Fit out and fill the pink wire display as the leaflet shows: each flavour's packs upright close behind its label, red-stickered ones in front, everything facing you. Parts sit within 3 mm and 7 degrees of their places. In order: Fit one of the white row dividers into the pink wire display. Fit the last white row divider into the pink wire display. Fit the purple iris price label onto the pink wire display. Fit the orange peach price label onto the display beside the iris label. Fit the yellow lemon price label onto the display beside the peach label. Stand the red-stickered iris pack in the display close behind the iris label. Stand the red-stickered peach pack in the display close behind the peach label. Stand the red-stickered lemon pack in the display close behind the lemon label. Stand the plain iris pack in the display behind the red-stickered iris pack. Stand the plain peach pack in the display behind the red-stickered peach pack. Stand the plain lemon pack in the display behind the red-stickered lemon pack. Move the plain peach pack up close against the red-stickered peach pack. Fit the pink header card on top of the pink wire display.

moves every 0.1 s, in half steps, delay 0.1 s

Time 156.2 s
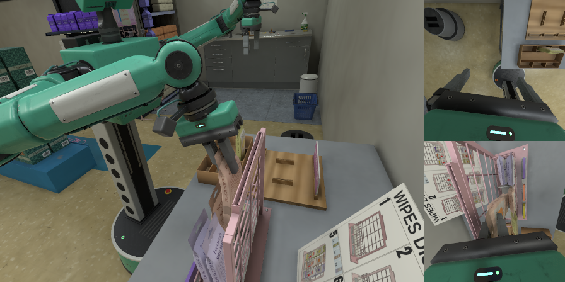C531 R502569340531595491411532531014e394539337 L540544511500600500450500413110e515519596

hold
hold
hold
hold
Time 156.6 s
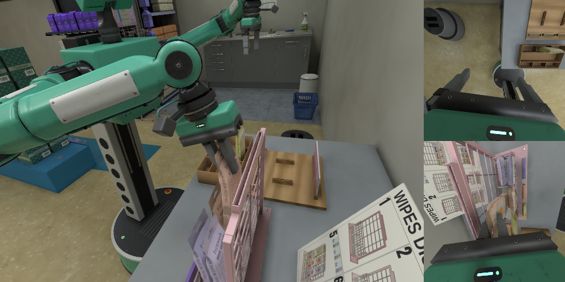C531 R502569340531595491411532531014e394539337 L540544511500600500450500413110e515519596

hold
hold
hold
hold
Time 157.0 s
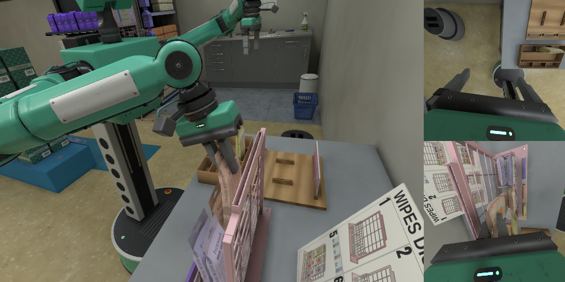C531 R502569340531595491411532531014e394539337 L540544511500600500450500413110e515519596

hold
hold
R500508500497500499500
R501520497495500498500
